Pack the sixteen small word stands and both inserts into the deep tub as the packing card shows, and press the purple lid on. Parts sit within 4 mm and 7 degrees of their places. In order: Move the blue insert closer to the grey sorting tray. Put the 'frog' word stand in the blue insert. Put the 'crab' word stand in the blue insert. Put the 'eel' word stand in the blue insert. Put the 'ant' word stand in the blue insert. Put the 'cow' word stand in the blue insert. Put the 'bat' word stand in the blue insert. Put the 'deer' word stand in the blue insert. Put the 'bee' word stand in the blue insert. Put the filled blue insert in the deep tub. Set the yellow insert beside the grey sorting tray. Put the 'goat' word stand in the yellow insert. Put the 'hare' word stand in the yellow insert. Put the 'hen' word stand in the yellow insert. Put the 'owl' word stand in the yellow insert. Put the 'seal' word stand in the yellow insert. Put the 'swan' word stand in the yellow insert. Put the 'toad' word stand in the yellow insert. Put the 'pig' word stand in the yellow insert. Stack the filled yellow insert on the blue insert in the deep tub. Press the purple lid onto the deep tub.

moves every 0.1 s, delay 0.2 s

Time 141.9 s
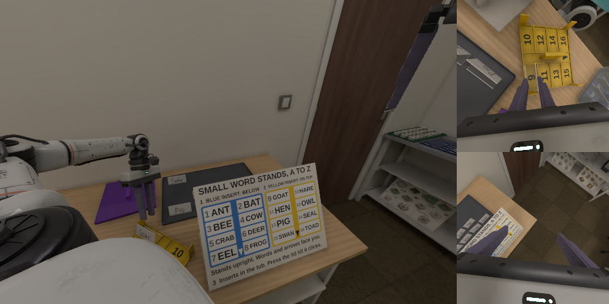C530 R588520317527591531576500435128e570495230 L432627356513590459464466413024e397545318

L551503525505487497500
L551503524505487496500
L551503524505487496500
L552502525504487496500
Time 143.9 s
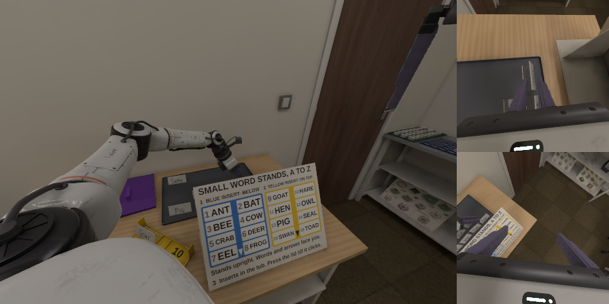C530 R588520317527591531576500435128e570495230 L520629400553585500531481407024e439548345

hold
L499500500
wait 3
L504507501
L509514502500501500500
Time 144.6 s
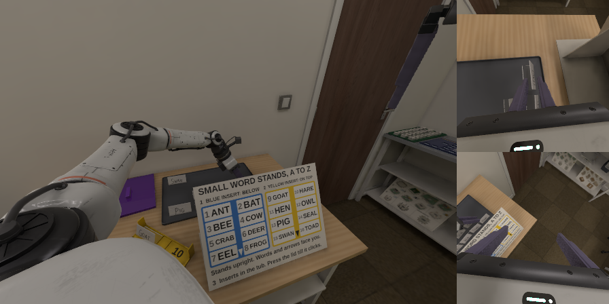C530 R588520317527591531576500435128e570495230 L520629400553585501531481407024e438548345

L514521501
L515525501500501501500
L513521501
L509513501
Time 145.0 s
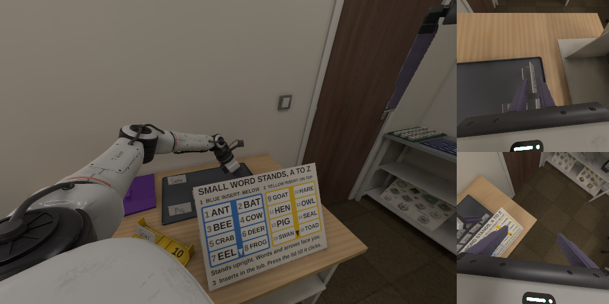C530 R588520317527591531576500435128e570495230 L523635400553585500530481407024e444551346

L504506500
hold
hold
L499500500500500500476
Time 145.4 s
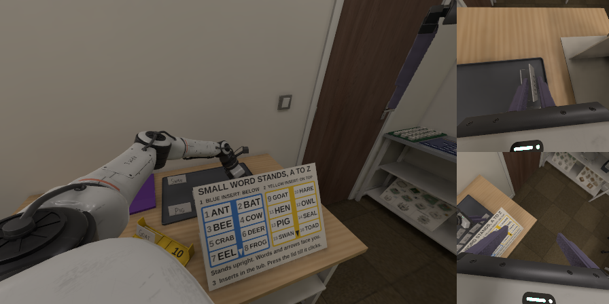C530 R588520317527591531576500435128e570495230 L527641401552585499530481406024e450555346

hold
hold
hold
hold
hold
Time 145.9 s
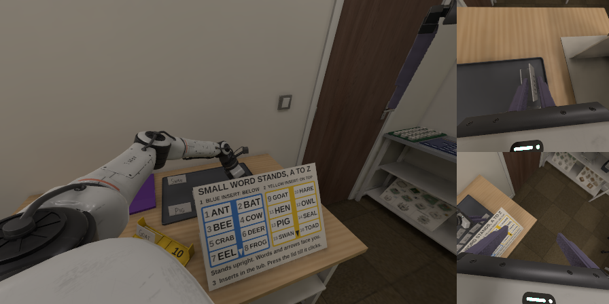C530 R588520317527591531576500435128e570495230 L527641401552585500530481406016e450555346

hold
hold
L500488500
L499474500e493483502
L496461500500501500500
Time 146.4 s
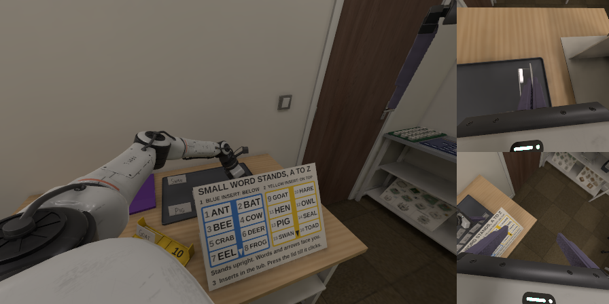C530 R588520317527591531576500435128e570495230 L527641400552585499530481406002e449554346

L490455499499502500500
L474457496498505501500
L457463495498508502500
L447469494498510502500
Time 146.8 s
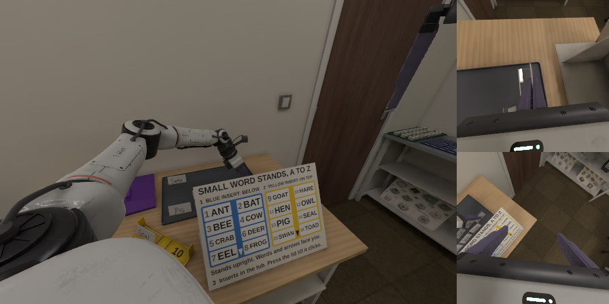C530 R588520317527591531576500435128e570495230 L525626401552585499529481406002e444546346

L444473493497511502500
L443474492497511502500
L442475492497511502500
L442475492496511502500
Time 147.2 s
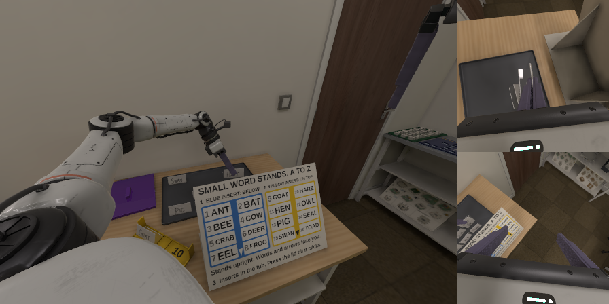C530 R588520317527591531576500435128e570495230 L500610397549587489514479403002e427542341

L443475492496511502500
L447478484497511502500
L455481473496512501500
L468488457496512500500
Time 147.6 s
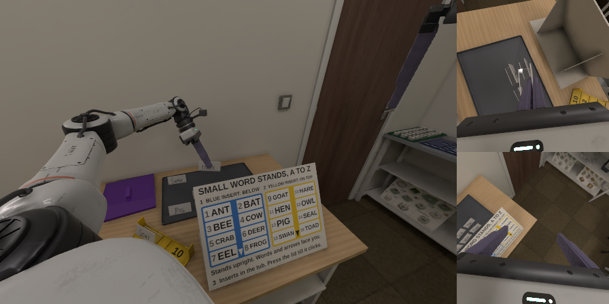C530 R588520317527591531576500435128e570495230 L475599393544587478500475403002e418541337

L480495444496512500500
L486498437495512500500
L488499435494512499500e471515471
L489499435494512499500e475518472
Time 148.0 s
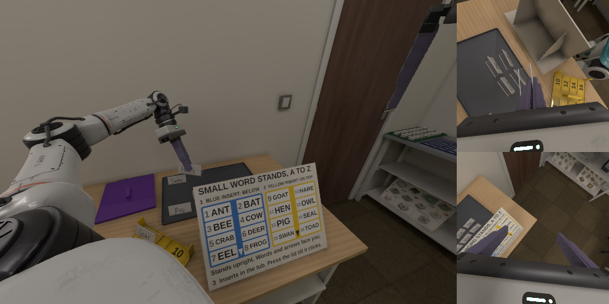C530 R588520317527591531576500435128e570495230 L462594373539586467483471406002e404545326

L490499436495512498500e477515471
L490504439495511498500e479505471
L491511446495509498500e481496472
L494527462496506498500e487495479
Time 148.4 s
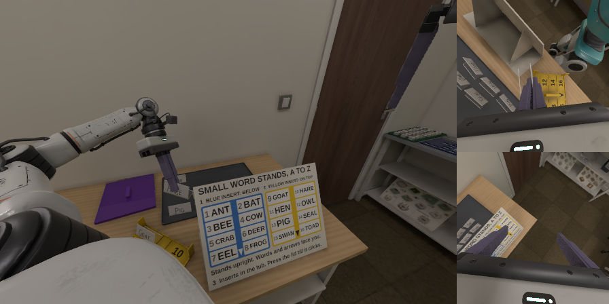C530 R588520317527591531576500435128e570495230 L458594345533583455467466412002e393551312

L497543479497504499500
L499552491
L499553498
L499540500
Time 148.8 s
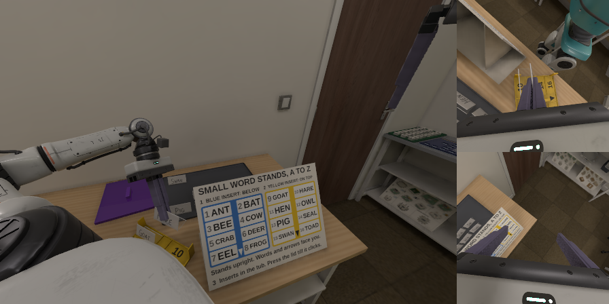C530 R588520317527591531576500435128e570495230 L456606331531580449459462417002e389550306

L499524501e502503503
L500511500
L500503500
hold
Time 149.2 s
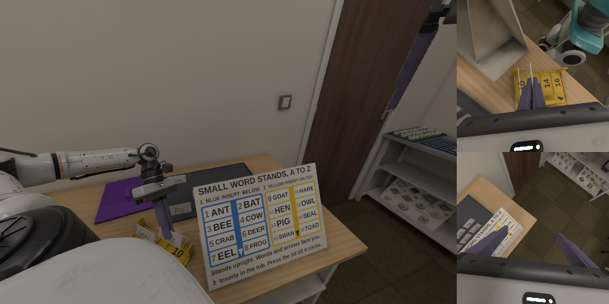C530 R588520317527591531576500435128e570495230 L455624330530580448459462417002e390549308

hold
L501506499
L501513499
L501519499
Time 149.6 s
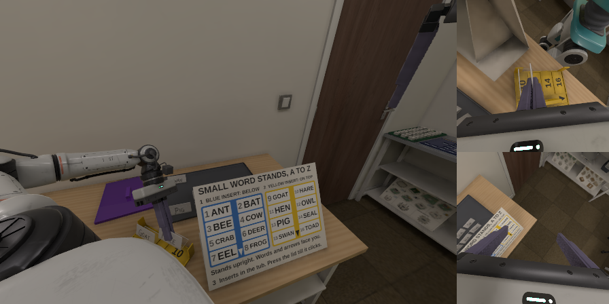C530 R588520317527591531576500435128e570495230 L455625330531580449459463417002e390549308

L502524499
L502526498
L502524499
L501518500501500500500
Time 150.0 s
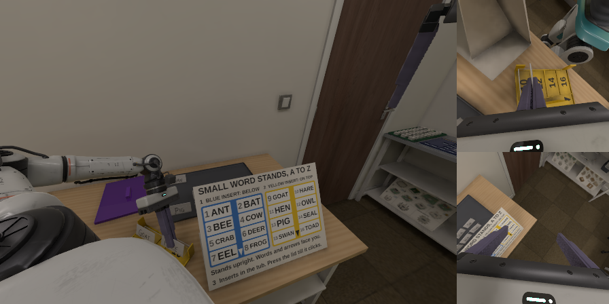C530 R588520317527591531576500435128e570495230 L456634329530580448459462417002e392549311

L500512500501500500522
hold
L500501500
hold
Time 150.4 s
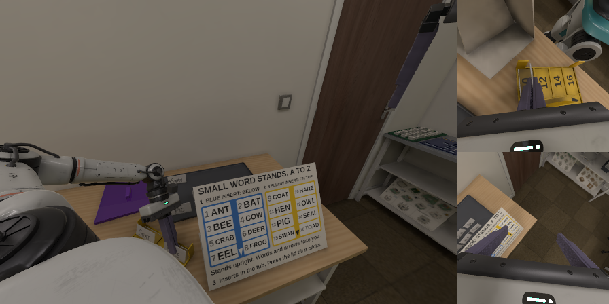C530 R588520317527591531576500435128e570495230 L456641329530580449459463417002e394548315

hold
hold
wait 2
L496489507
L492477515
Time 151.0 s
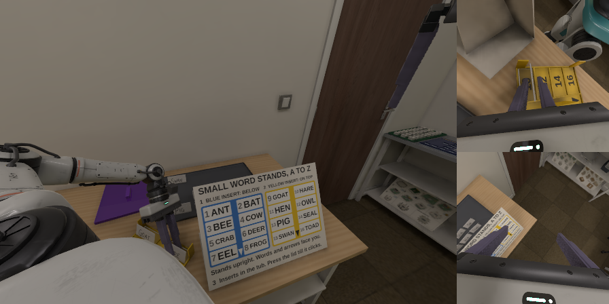C530 R588520317527591531576500435128e570495230 L456641329530580449459463417024e394548315

L490470520
L491469525499498502500
L500477533499494506500
L510488541500490510500
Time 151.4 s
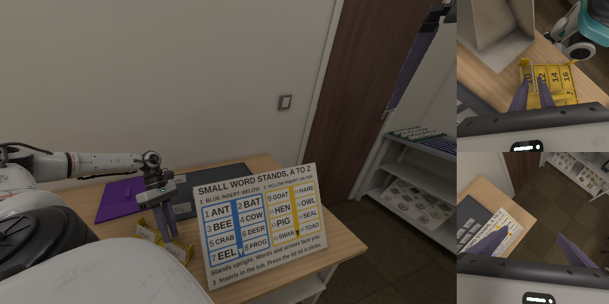C530 R588520317527591531576500435128e570495230 L452629338530581449460462416024e394548314

L516497542500487513500
L519502540500486513500
L520504539501486512500
L520504540501486512500
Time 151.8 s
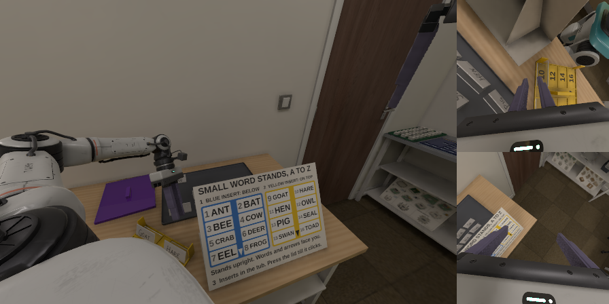C530 R588520317527591531576500435128e570495230 L458626356525585453483456412024e404546326

L520505540502485512500
L520505539502485512500e537495523
L519504538503485512500e540495522
L518503537503486511500e541498518
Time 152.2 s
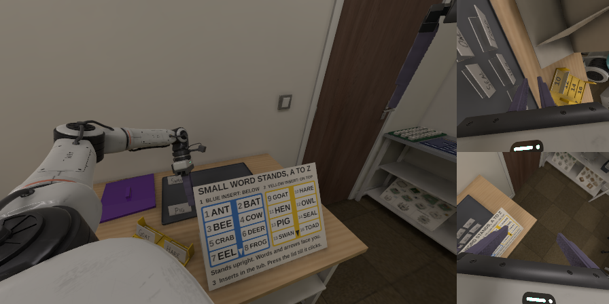C530 R588520317527591531576500435128e570495230 L466628371520589458508456410024e416545335

L514504529502489508500e535501513
L509503519502493505500
L504501509
L501500503501499501500
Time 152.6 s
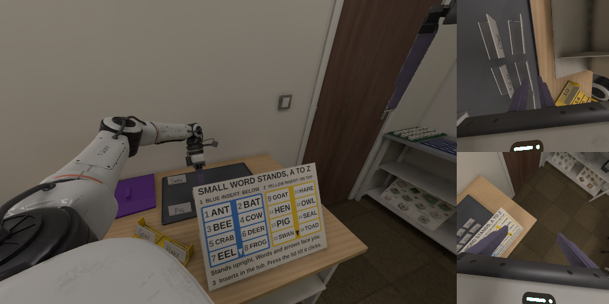C530 R588520317527591531576500435128e570495230 L473630386514592464532461413024e436544344

hold
hold
L500507498
L500515495501499500500
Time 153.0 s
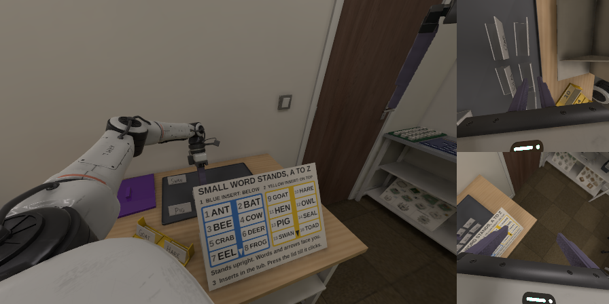C530 R588520317527591531576500435128e570495230 L474630387513593465533462413024e437545345

L501521492
L502524491
L502520492
L502513495
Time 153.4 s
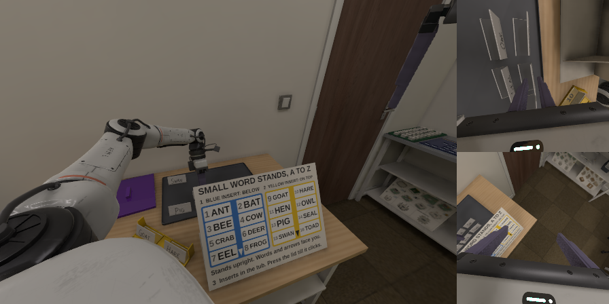C530 R588520317527591531576500435128e570495230 L474637384513593465534463413024e436546344

hold
hold
L500500500500500499476
hold
